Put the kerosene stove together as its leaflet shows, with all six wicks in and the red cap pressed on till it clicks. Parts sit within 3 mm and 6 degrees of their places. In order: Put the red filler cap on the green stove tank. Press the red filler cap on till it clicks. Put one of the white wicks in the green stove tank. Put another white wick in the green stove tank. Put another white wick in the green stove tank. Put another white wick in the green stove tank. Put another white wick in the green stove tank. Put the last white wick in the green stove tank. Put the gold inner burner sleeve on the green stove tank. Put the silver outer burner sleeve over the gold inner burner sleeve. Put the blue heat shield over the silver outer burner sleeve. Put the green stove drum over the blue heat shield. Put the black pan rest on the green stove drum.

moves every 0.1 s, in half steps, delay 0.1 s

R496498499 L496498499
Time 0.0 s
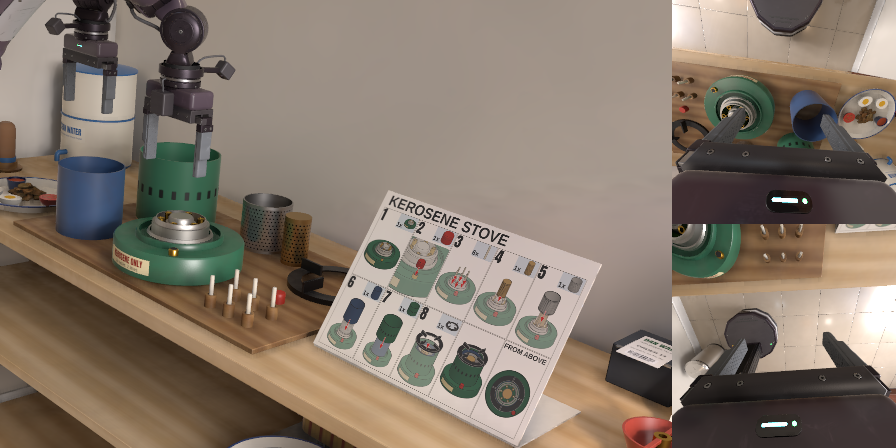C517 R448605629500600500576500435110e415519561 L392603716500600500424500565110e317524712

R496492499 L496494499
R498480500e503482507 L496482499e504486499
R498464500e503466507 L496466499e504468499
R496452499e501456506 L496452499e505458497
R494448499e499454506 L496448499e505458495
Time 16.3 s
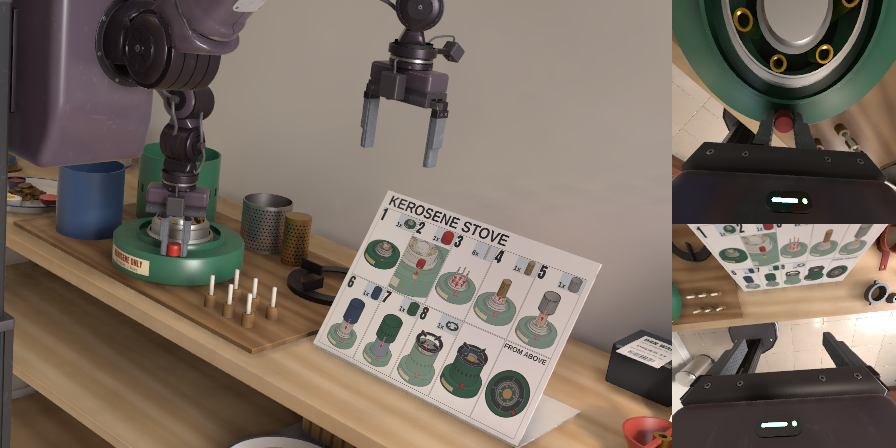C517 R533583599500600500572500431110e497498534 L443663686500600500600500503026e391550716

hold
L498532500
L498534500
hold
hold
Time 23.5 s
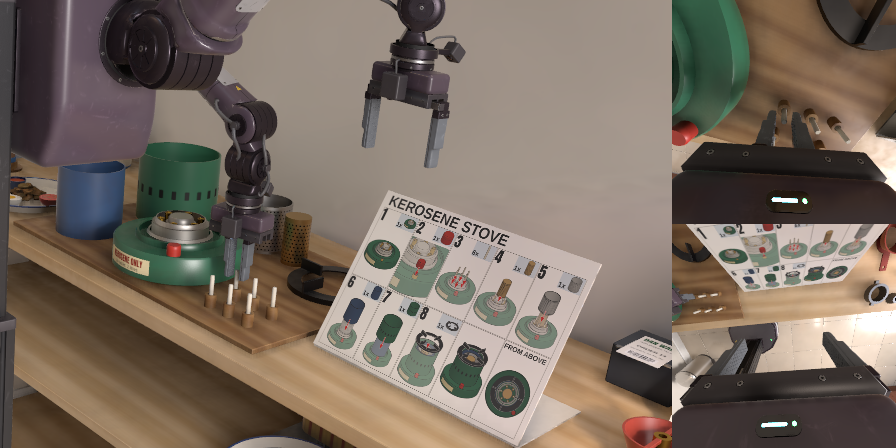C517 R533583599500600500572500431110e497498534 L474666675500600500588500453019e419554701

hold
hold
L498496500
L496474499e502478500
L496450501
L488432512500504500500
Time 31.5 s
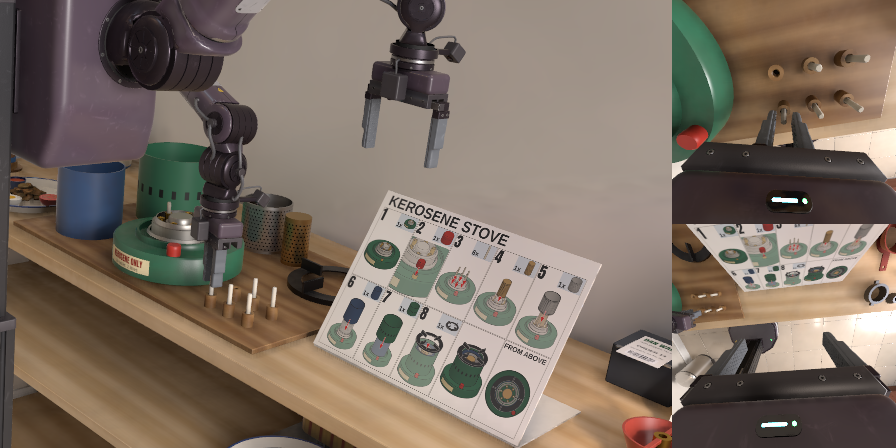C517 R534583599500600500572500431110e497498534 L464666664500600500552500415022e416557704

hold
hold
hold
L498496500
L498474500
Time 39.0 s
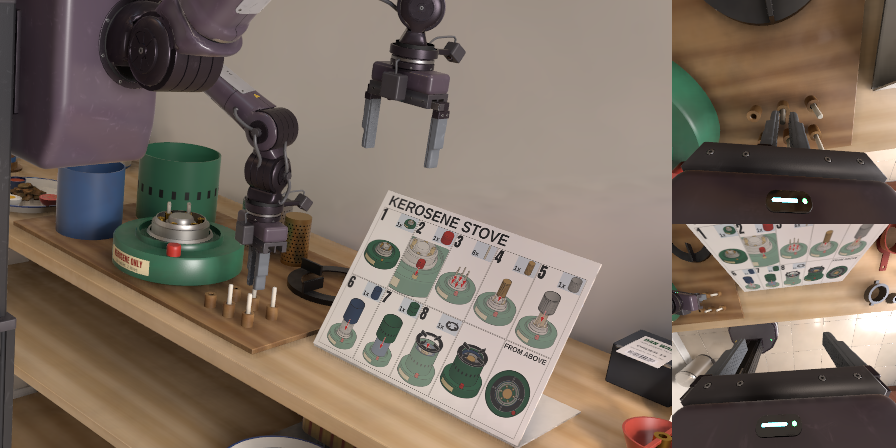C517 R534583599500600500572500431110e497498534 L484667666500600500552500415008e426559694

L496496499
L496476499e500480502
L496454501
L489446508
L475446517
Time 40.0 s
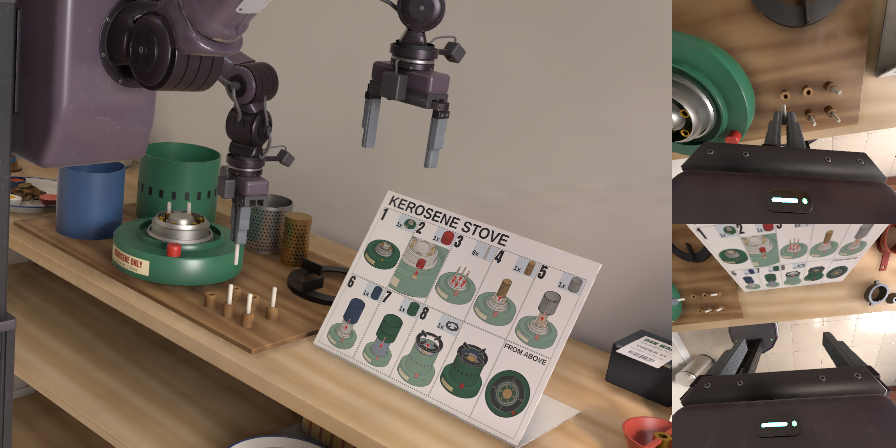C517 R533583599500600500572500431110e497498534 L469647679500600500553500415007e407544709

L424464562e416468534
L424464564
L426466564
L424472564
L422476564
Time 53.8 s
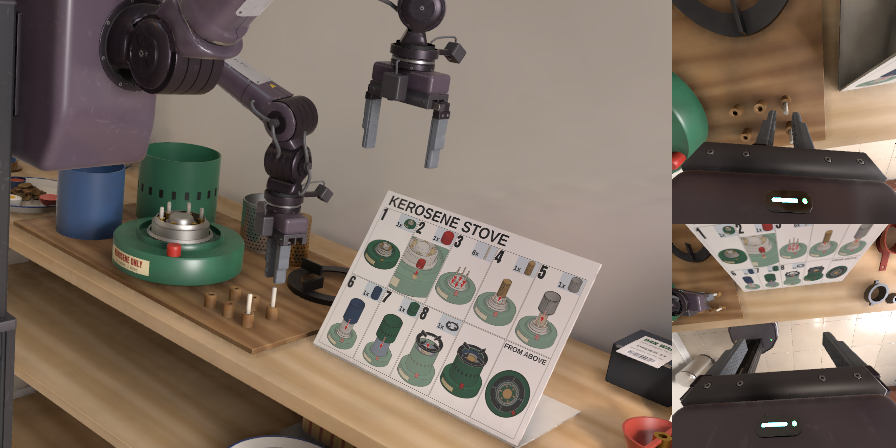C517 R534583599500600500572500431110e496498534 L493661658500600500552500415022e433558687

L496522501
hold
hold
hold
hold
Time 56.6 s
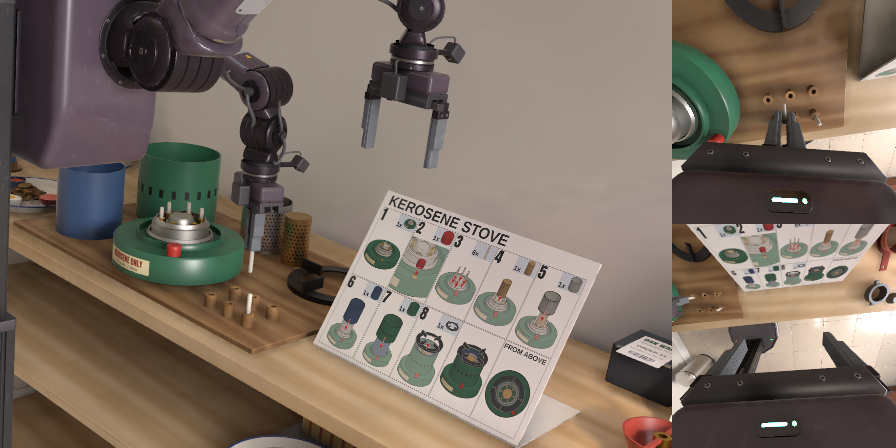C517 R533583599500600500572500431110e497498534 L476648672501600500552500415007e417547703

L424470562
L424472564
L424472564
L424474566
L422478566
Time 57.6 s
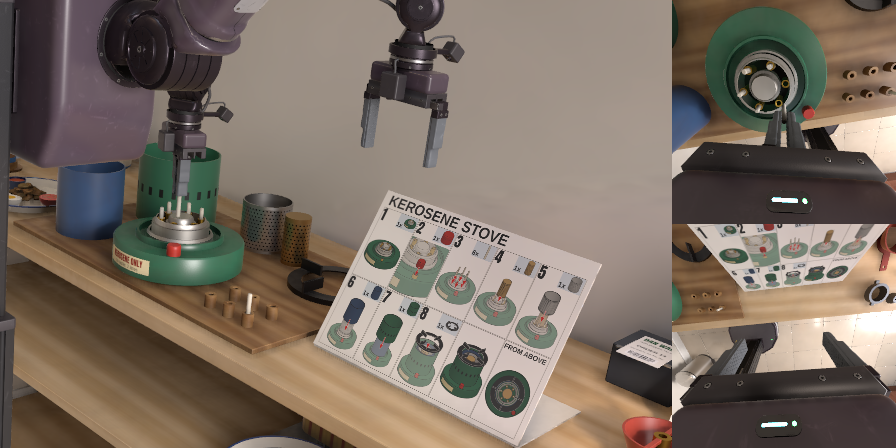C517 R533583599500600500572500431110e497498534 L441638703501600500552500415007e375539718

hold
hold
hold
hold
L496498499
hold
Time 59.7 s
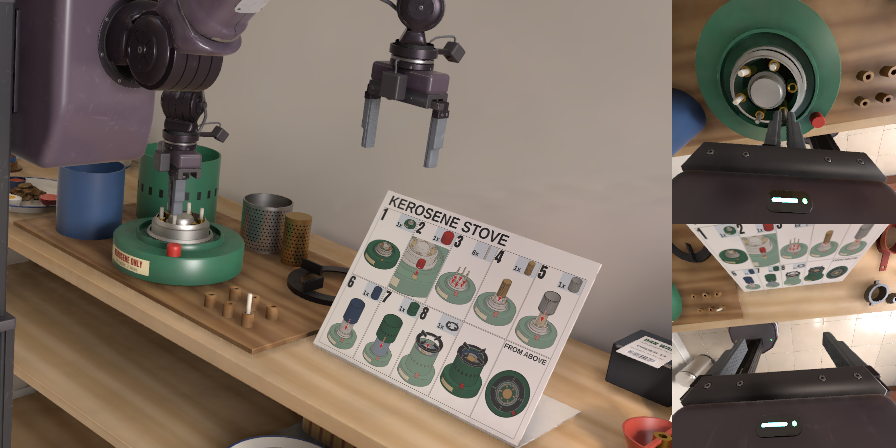C517 R533583599500600500572500431110e497498534 L440650704500600500553500415007e376545718

hold
hold
hold
hold
hold
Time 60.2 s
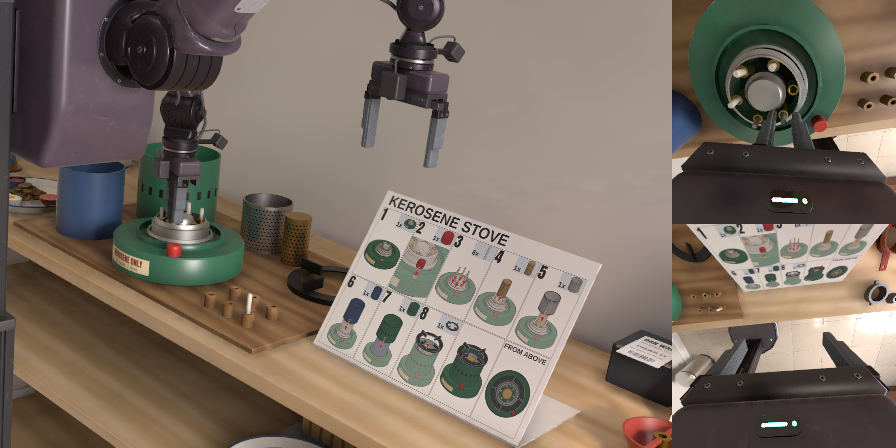C517 R533583599500600500572500431110e497498534 L440651703500600500553500415022e377546718

L498498500
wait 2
L498478500
L501458496
L515460478e519478497
L529474454
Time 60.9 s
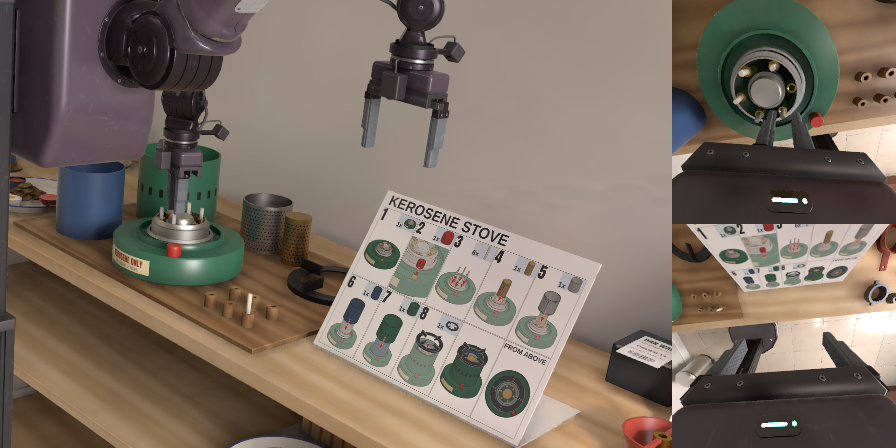C517 R533583599500600500572500431110e497498534 L440646703500600500553500415022e376544718

L548488432
L561500416
L563506410
L565508410
L563512410e597514459
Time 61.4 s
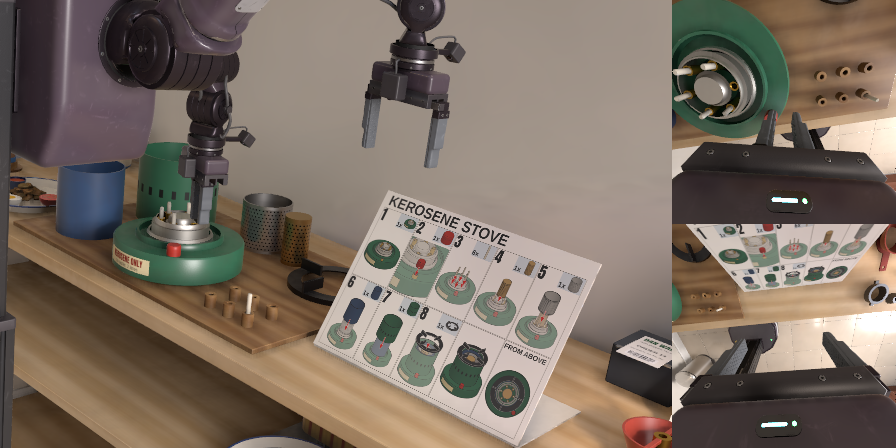C517 R534583599500600500572500431110e497498534 L458645680500600500553500415022e399545713

L561514412
L561516414
L561520412
L559530415
L558538421
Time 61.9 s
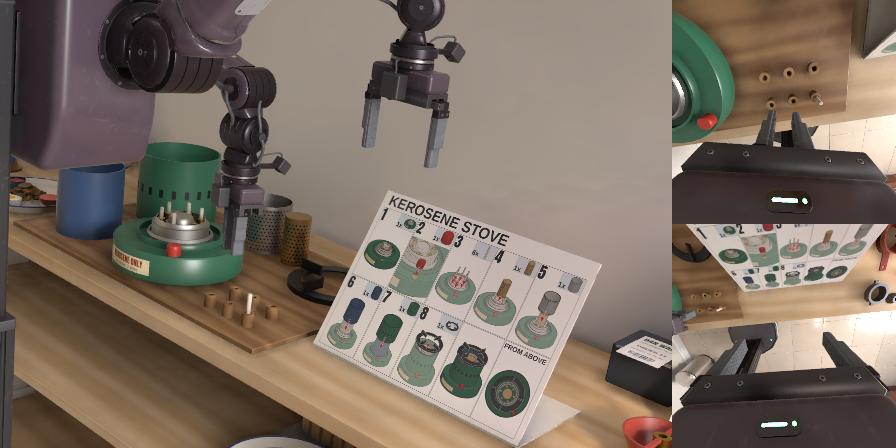C517 R534583599500600500572500431110e497498534 L474650658500600500553500415022e419550702

L543550439
L526558461
L510556483
L500546498
L495526503
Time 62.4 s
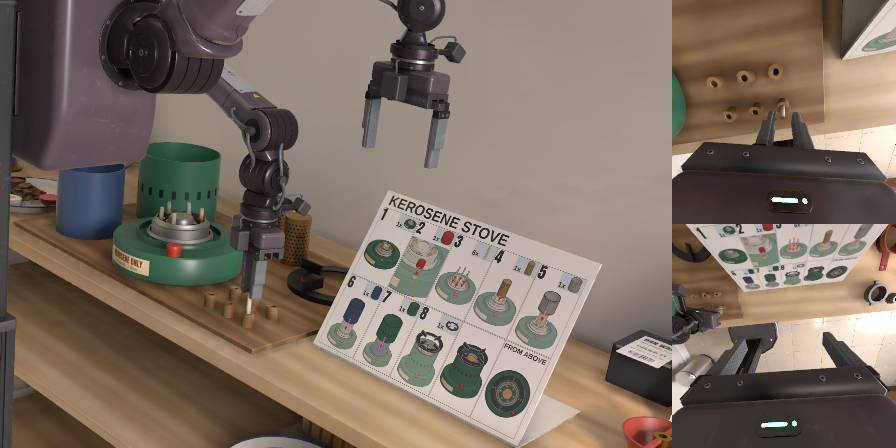C517 R534583599500600500572500431110e497498534 L483664647499600500553500415022e432560688

hold
hold
hold
hold
hold
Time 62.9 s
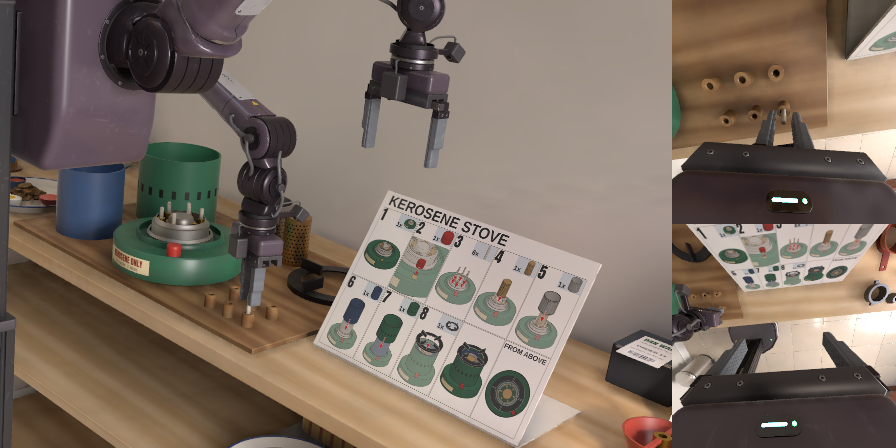C517 R534583599500600500572500431110e497498534 L483666647500600500553500415022e432562687

hold
hold
hold
L496498499
hold
hold
hold
L498498502500502500485
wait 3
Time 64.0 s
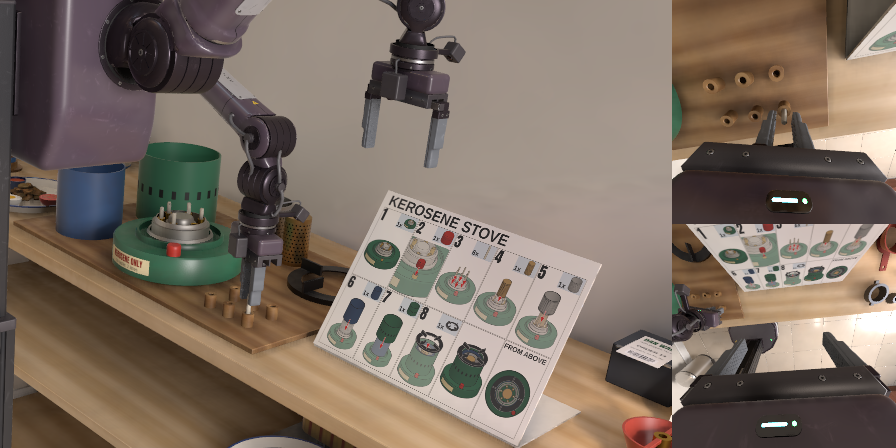C517 R533583599500600500572500431110e497498534 L483666647500600500552500415017e432562687

hold
hold
L496488499
L496466499
L495450505
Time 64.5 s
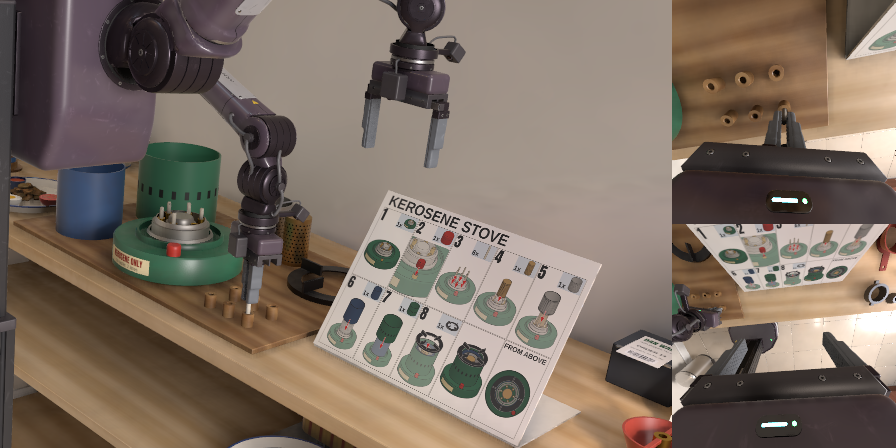C517 R534583599500600500572500431110e497498534 L483665647500600500552500415007e431560688

L490448513e492462515
L479452531e482464528
L466456556
L455460574
L454460582
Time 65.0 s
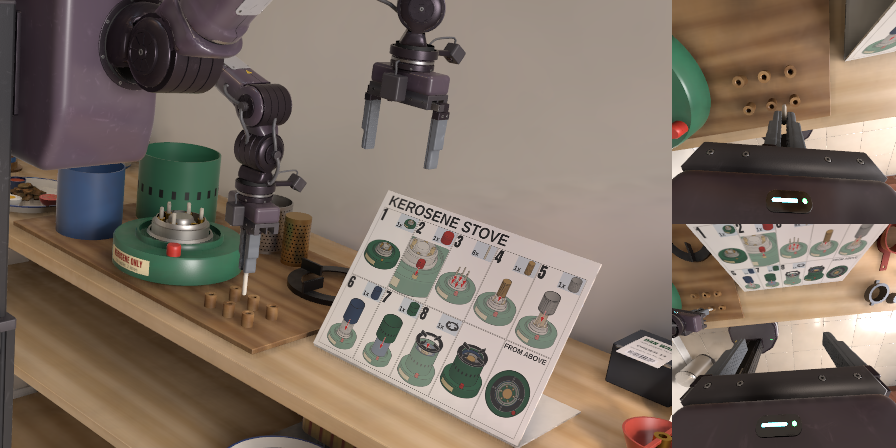C517 R534584599499600500572500431110e497498534 L479653654500600500552500415007e426552695

L452466582
L452470582
L452472582500500500500
L452472584
L451474586e429470530
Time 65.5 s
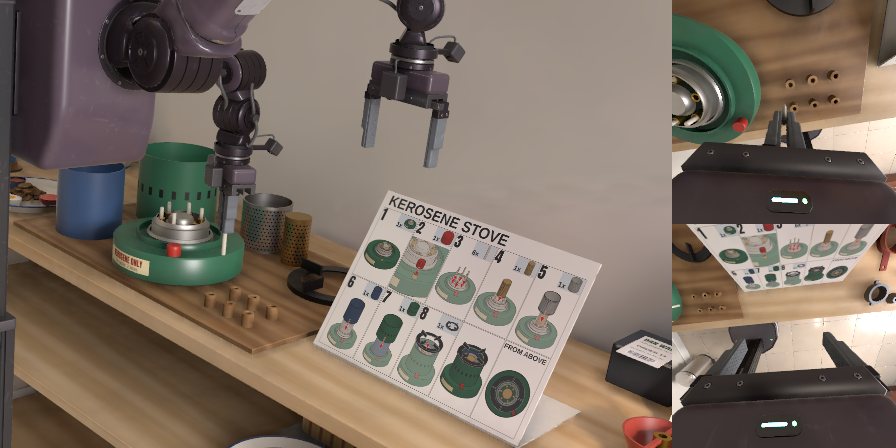C517 R533583599500600500572500431110e497498534 L465643679500600500552500415007e402544712

L451476586e432474525
L452478584
L452484582
L460492569
L471504548
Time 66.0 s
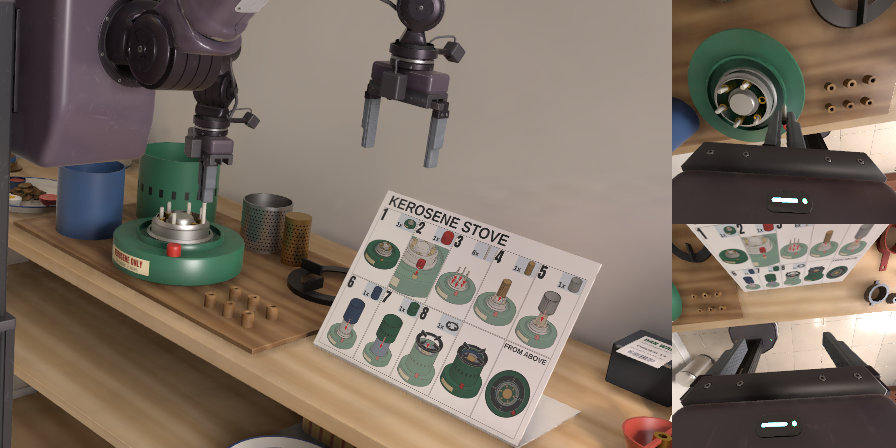C517 R533583599500600500572500431110e497498534 L452637702500600500552499415007e384539717

L482510526
hold
L498500500
hold
hold
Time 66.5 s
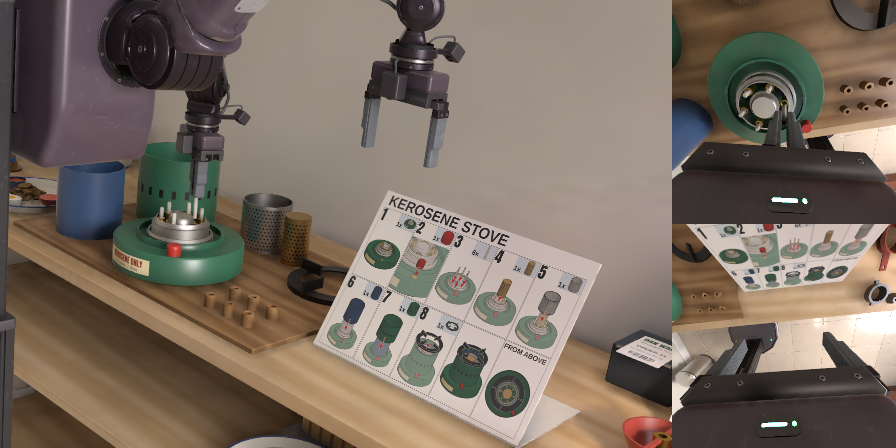C517 R533583599500600500572500431110e497498534 L449639707500600500552500415007e382540717

hold
hold
hold
L498512500
L498528500
L496538499
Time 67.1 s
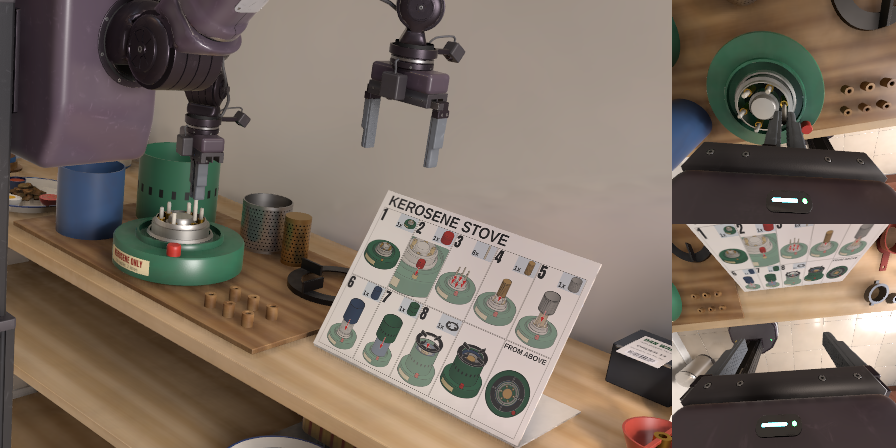C517 R533583599500600500572500431110e497498534 L449641707500600500552500415007e382540717

L498542500
L496540499
L498532500500500500515
L498518500
hold
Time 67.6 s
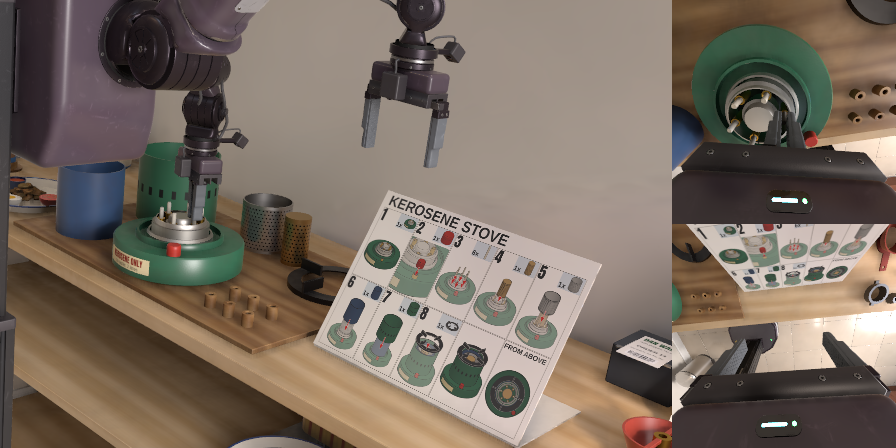C517 R533583599500600500572500431110e497498534 L449651707500600500552500415007e385546717

hold
hold
hold
hold
hold
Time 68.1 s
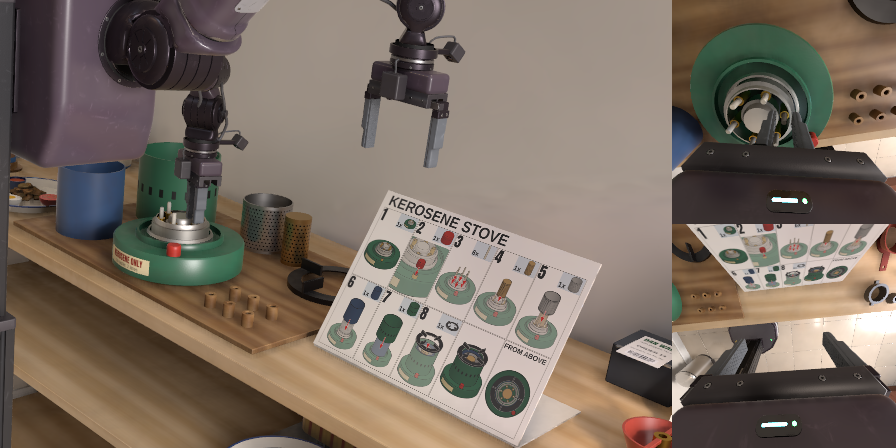C517 R533583599500600500572500431110e497498534 L449651707500600500552500415022e385546717

hold
hold
hold
L498478500e502484498
L502458502502502498540
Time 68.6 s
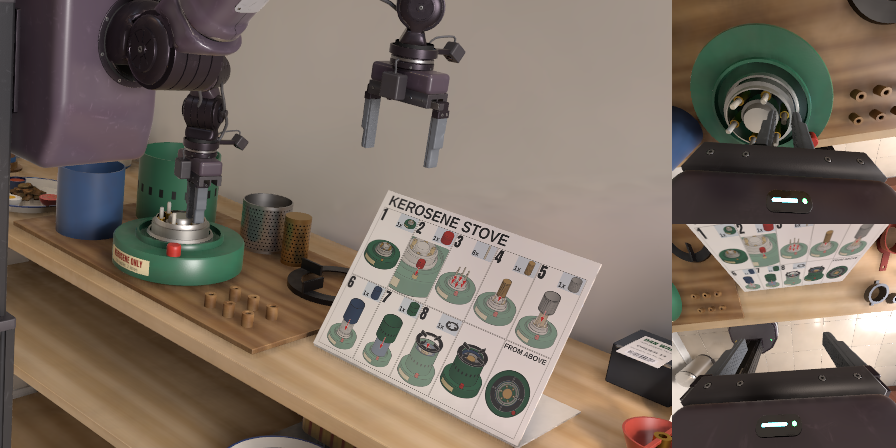C517 R533583599500600500572500431110e497498534 L449650707500600500552500415022e385545717

L517454510503510494540
L537462522503520492540
L560472535505528491540
L574478545506532487540
L582484548504532484540
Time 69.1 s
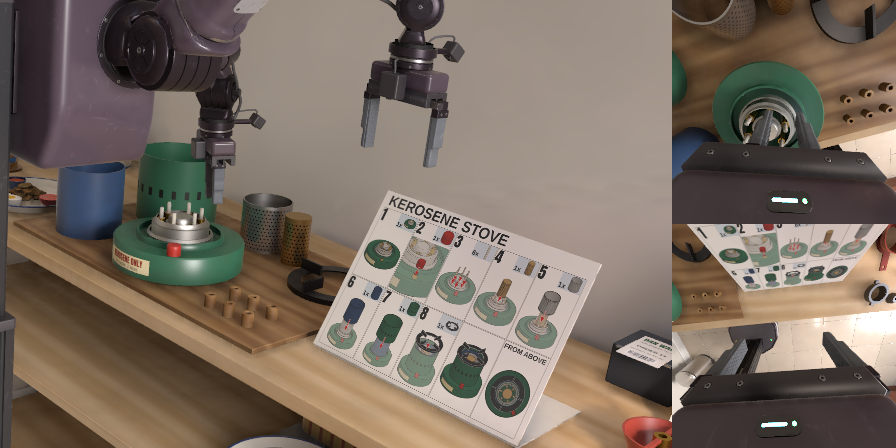C517 R533583599500600500572500431110e497498534 L460641713507600503537500407040e387541716

L580488546504532484533
L578490546504534484500
L578492546502534484500
L580496546502534484500e555508480
L579502544500532484500
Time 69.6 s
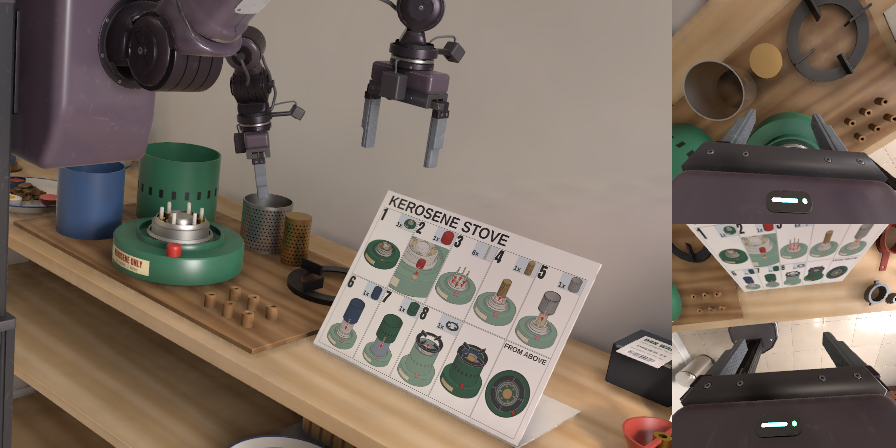C517 R533583599500600500572500431110e497498534 L482638726521598501506500400080e397541713

L575512541500532486500
L567526538500530486500
L545532525500524488500
L521532511499518490500
L504520503499510494500
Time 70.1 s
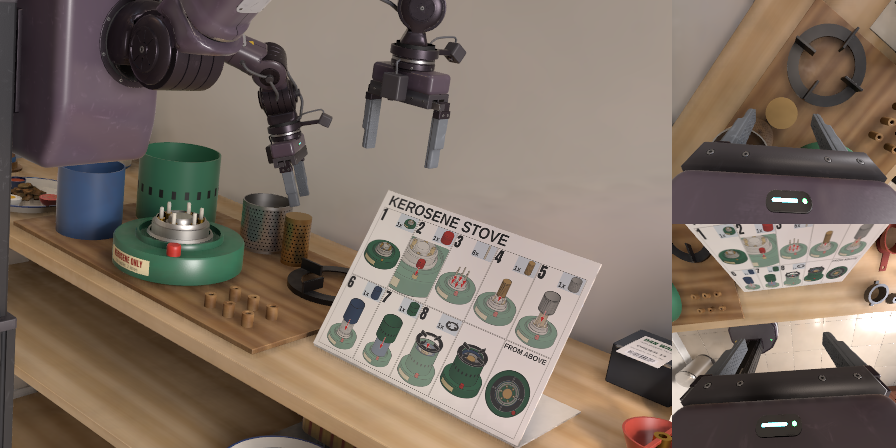C517 R534583599500600500572500431110e497498533 L500645736533594493478500402080e414551705

L496506499
hold
hold
hold
hold
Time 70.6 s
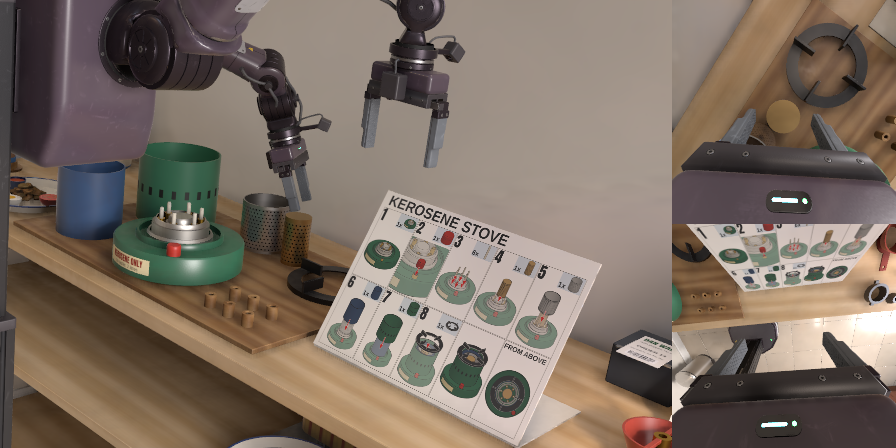C517 R533583599500600500572500431110e497498533 L501646736533594492477500403080e414552705

hold
hold
hold
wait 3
L496514497
L496530497
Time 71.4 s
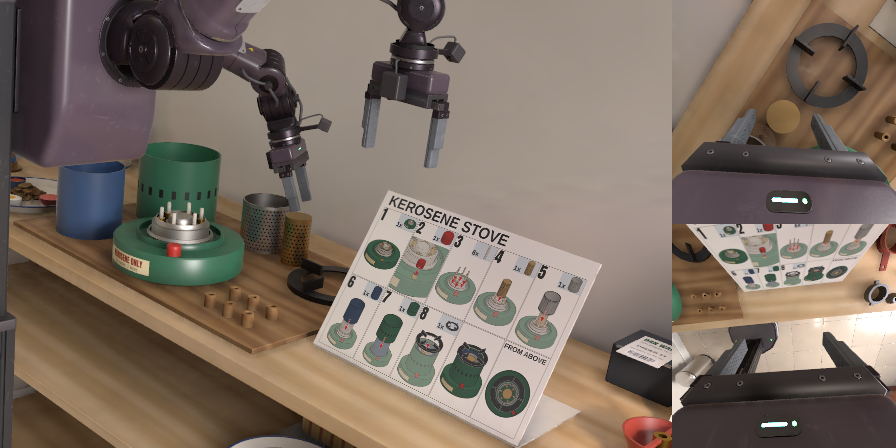C517 R533583599500600500572500431110e497498533 L501647736533594492477500403080e415553705

L496540497
L498538500
L496534497
L496524499
L496510497
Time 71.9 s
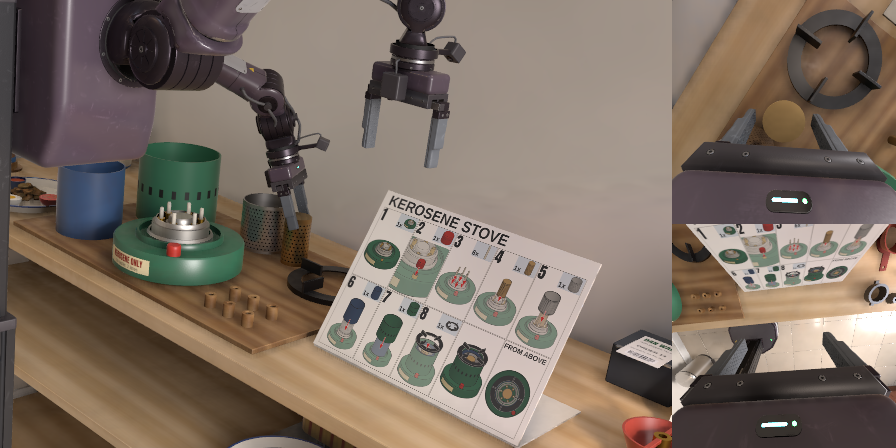C517 R534583599500600500572500431110e497498534 L501657736533594492477500403080e417559702

L494502497
L494498499
L494498499500500500460
L494498499500500500460
L496498499500500500460
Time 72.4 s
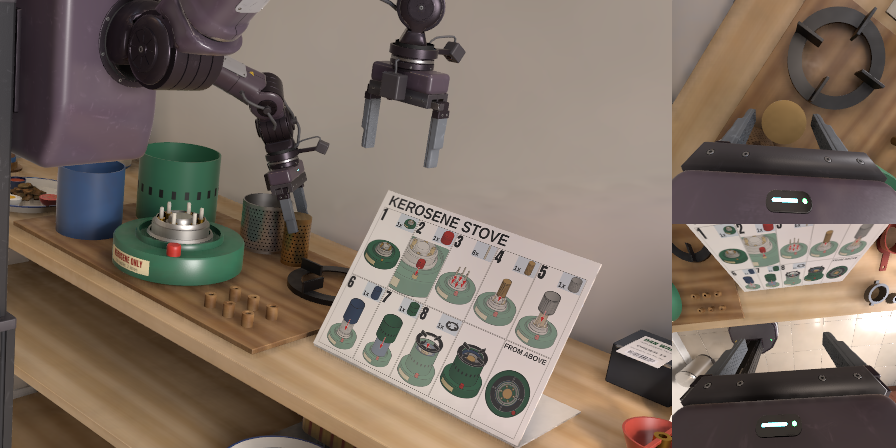C517 R533583599500600500572500431110e497498533 L501658736533594492477500403080e418560702

hold
L496498497500500500460
L494498497500500500460
L494498497500500500490
L494498499500500500490
L494498499500500500490
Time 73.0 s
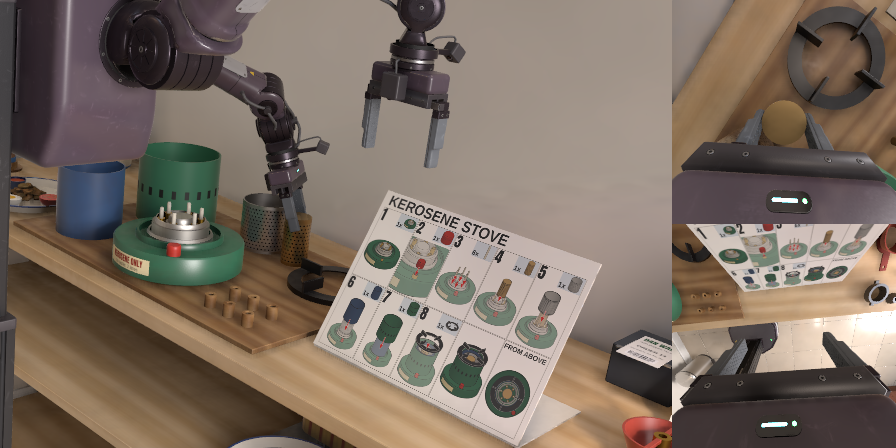C517 R533583599500600500572500431110e497498534 L501658736533594492477500403056e418560701

hold
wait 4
L494472497
L488444496
L471420492
L450412481
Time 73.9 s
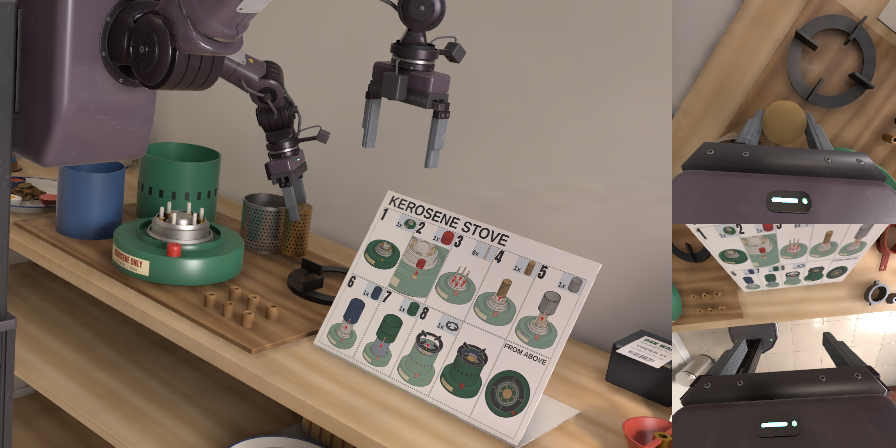C517 R534583599500600500572500431110e497498533 L500650736533594492477500403056e415555704

L433414474
L420428468
L410442465
L406448462
L404454462
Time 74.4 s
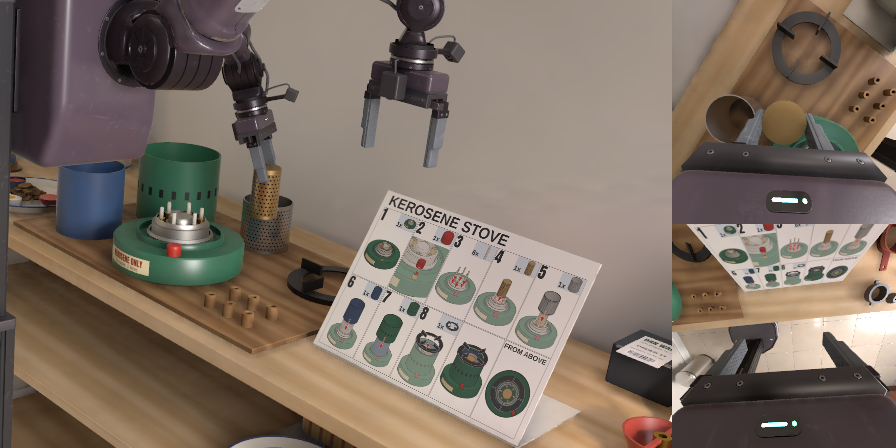C517 R533583599500600500572500431110e497498533 L480630728533594492477500403056e390538715

L402460462
L400466461e403484498
L400472461e404490492
L402482464e407502489
L412496467e419510486
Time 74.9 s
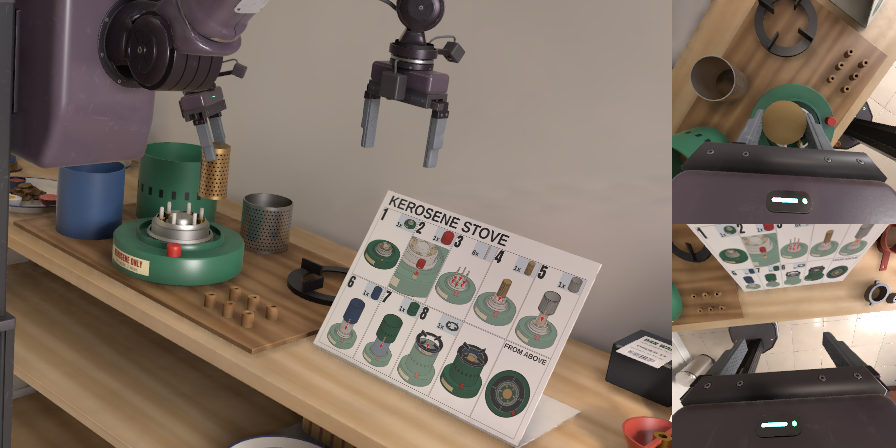C517 R533583599500600500572500431110e497498534 L454621717534594492477500403056e362533716

L439516477
L466528485
L487520494
L496506497
hold
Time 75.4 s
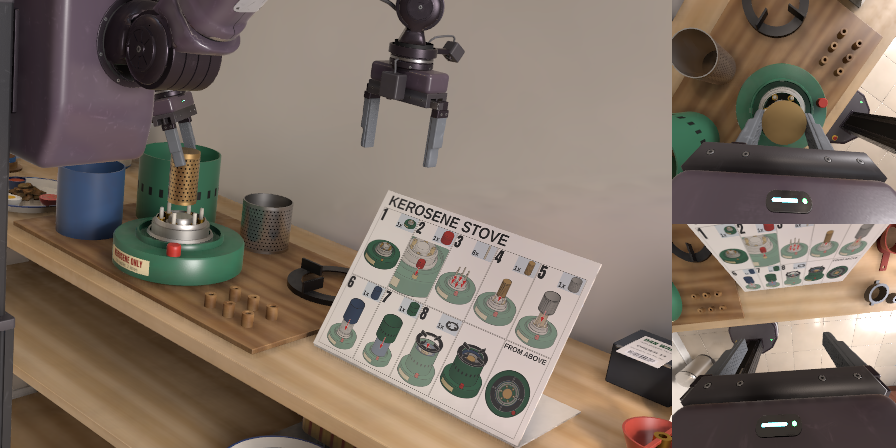C517 R533583600500600500572500431110e497498534 L443625713533594492477500403056e348536713

hold
hold
hold
hold
hold
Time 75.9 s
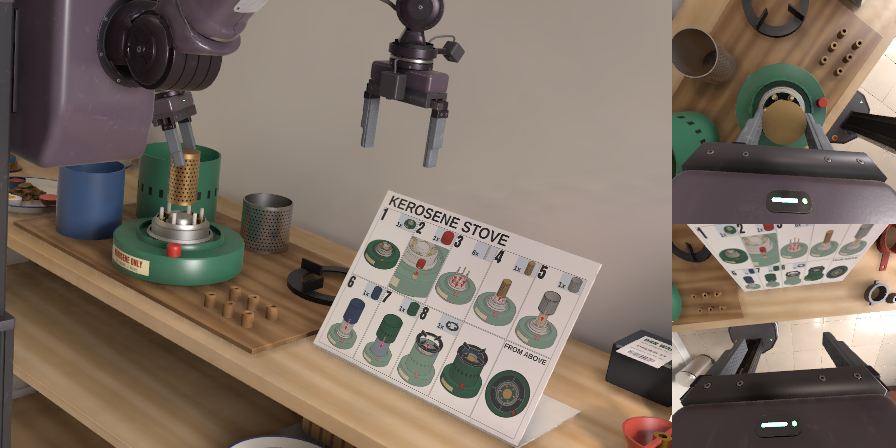C517 R533583599500600500572500431110e497498534 L442624713533594492477500403056e348536713

hold
hold
L500500498
hold
hold
hold
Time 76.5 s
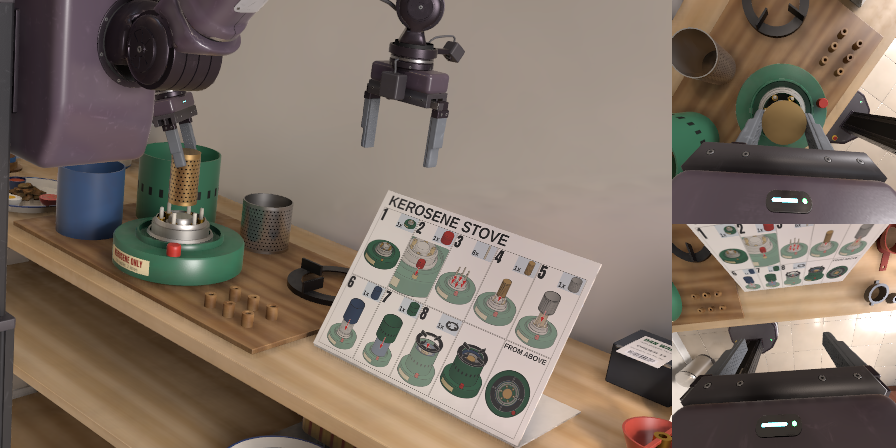C517 R533583599500600500572500431110e497498534 L443625713533594492477500403056e349536713

L498518498
L498536498500500498500
L498536498e507522505
L498530500e507524505
L498524500
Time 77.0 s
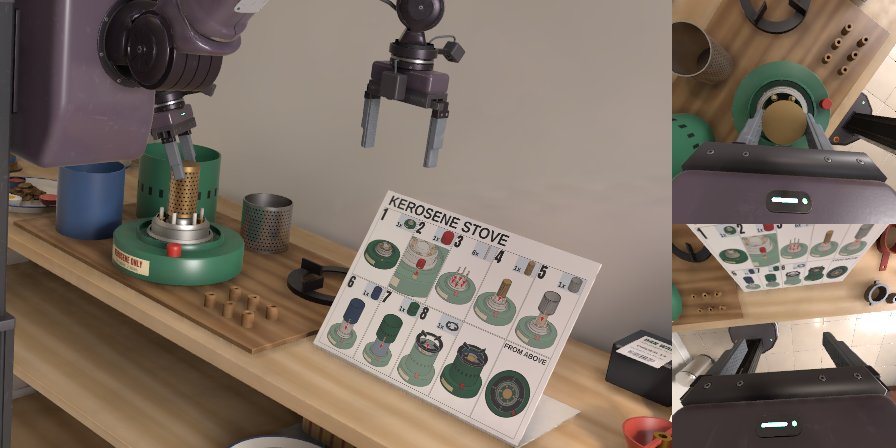C517 R533583599500600500572500431110e497498534 L443632713534594492477500403056e349539714

L498520498
L498510498
L498502498
hold
hold
L498500498500500500517
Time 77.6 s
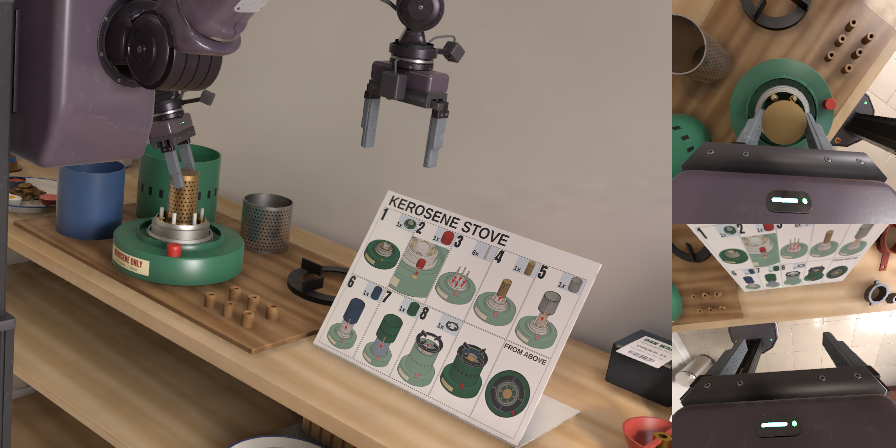C517 R533583599500600500572500431110e497498534 L443635713534594492477500403056e350542715

hold
hold
hold
hold
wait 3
L498484500
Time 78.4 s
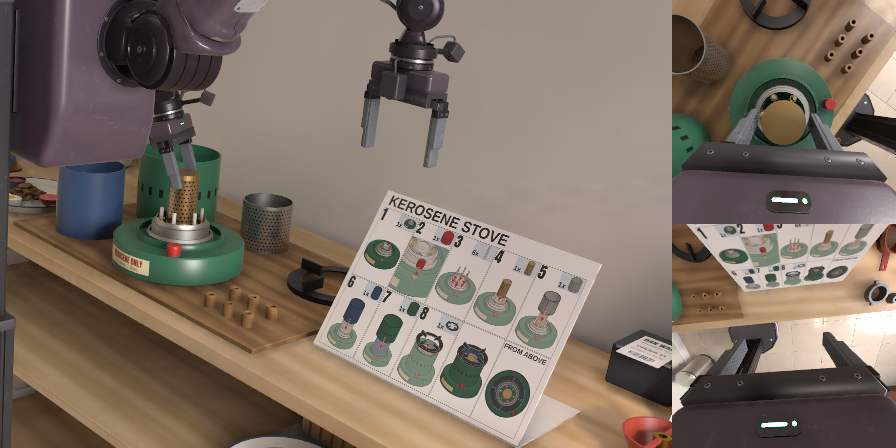C517 R533583599500600500572500431110e497498534 L443635713534594492477500403073e350542715

L498460500
L502444502500500500460
L509442507502500502460
L527458522502500502460
L553486542501500504500
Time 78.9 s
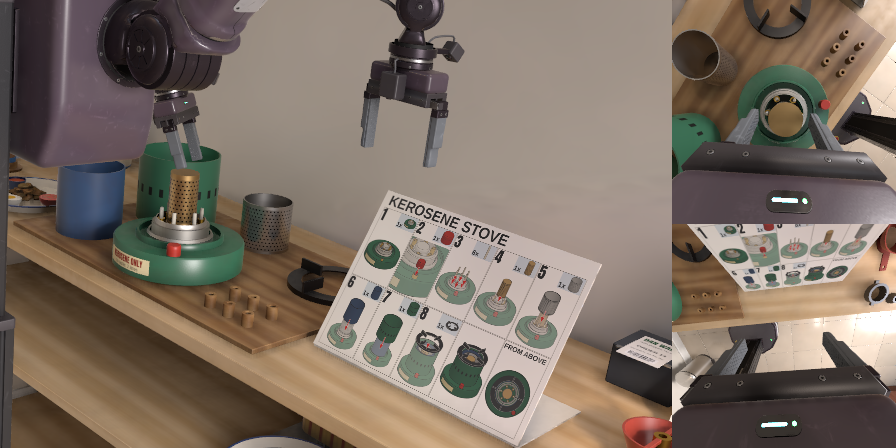C517 R533583599500600500572500431110e497498534 L445624714533594492477500403073e349539714

L569512556501500504460
L576530563501500504470e599496512
L576540563501500504500e608504505
L574544561501500504500e609516499
L570550559502498502500e610528492
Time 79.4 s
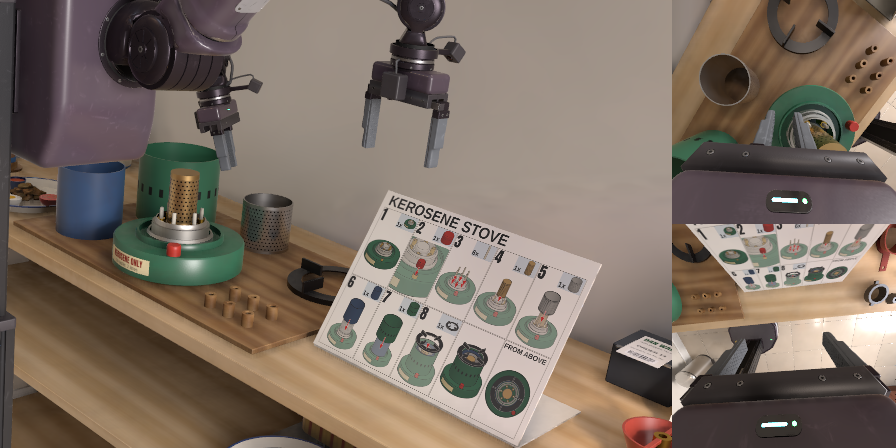C517 R534583600500600500572500431110e497498534 L466632733528596493477499403026e378538717

L568554558502498502500
L557554551503500505500
L539548536
L520536519
L503516507
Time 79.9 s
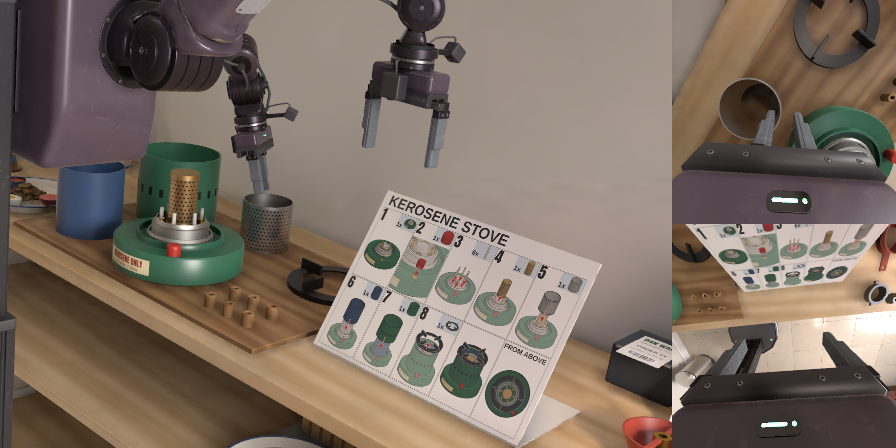C517 R534583599500600500572500431110e497498534 L480645744525597494477500403026e401547712

hold
hold
hold
hold
hold
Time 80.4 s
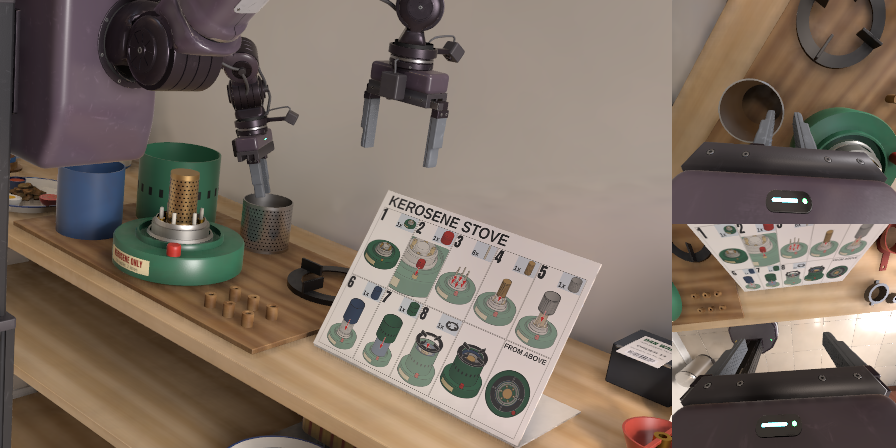C517 R533583599500600500572500431110e497498534 L480645744526596494477500403026e401548712

hold
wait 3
L496498499
hold
L496498499
hold
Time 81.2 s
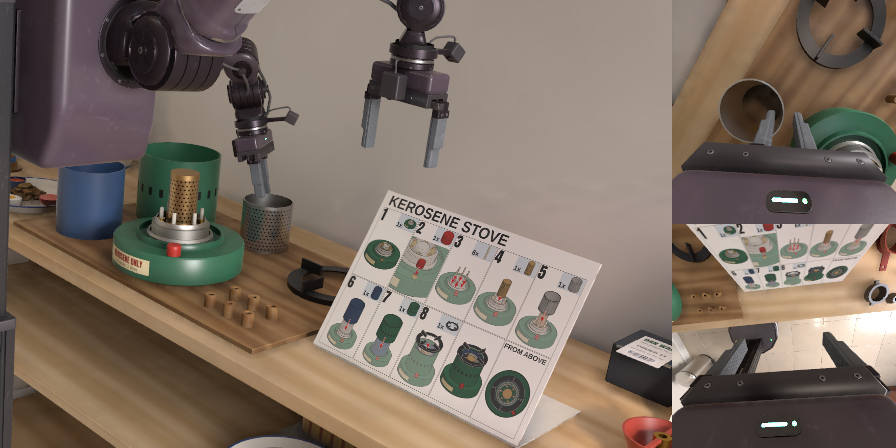C517 R533583599500600500572500431110e497498534 L480645745526596494477500403026e401547713

hold
L498512500
L498528500
L498538498500500502500
L498540500
L496534499
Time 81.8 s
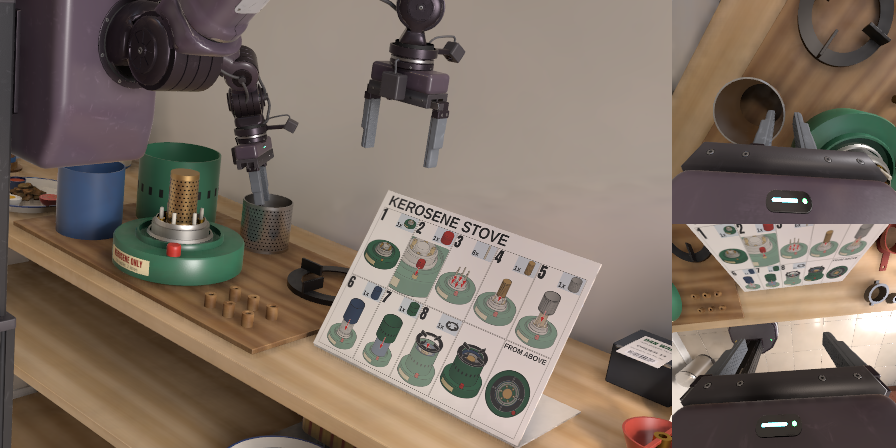C517 R533583599500600500572500431110e497498534 L480652745525597494477500403026e404552711

L496524497
L496510497
hold
hold
L496498499500500498474
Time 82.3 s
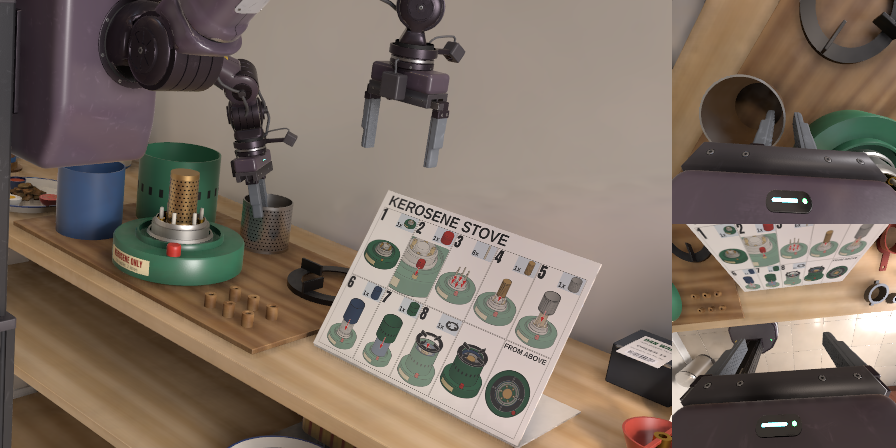C517 R533583599500600500572500431110e497498533 L480656745525597494477500403026e404554711

hold
L498500500500500500500
L498500498
hold
hold
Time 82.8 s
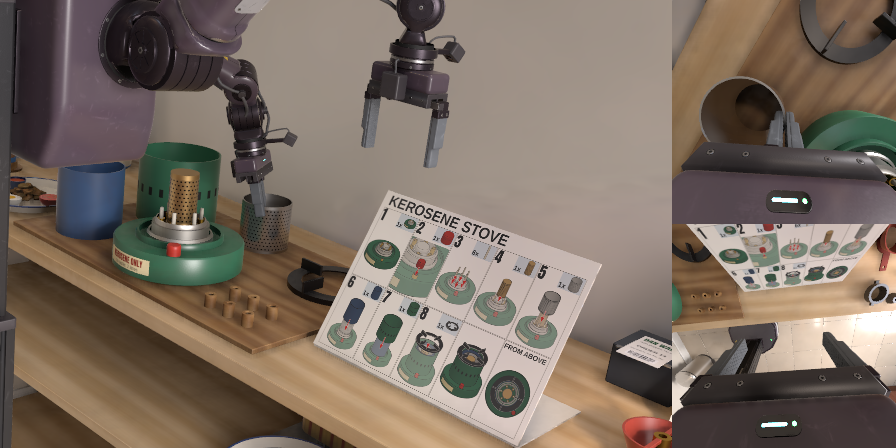C517 R533583599500600500572500431110e497498534 L480657745525597494477500403003e404555711

L496498499
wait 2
L496472499500496500500
L494442497500492500500
L491414491502484500500
L482400481500476500500
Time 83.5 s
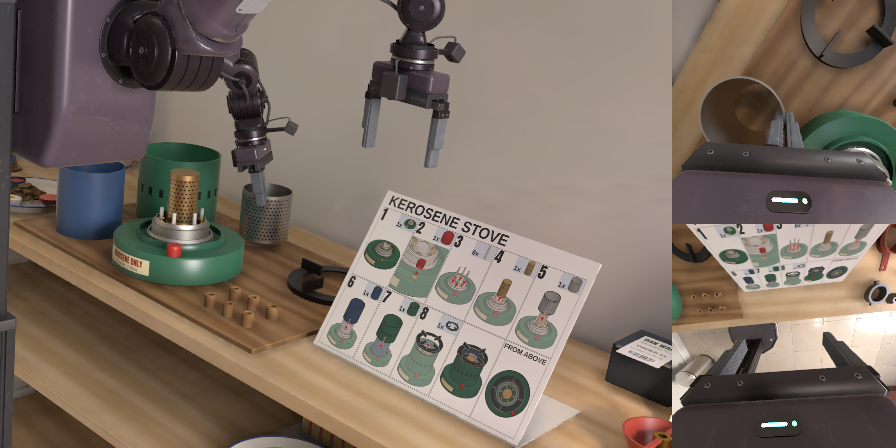C517 R534583599500600500572500431110e497498533 L479646744525597496484500401003e399548713

L476394470500472498500
L469400461500472500500
L464408452500474500500
L461414446500474500500
L456422441500472500500
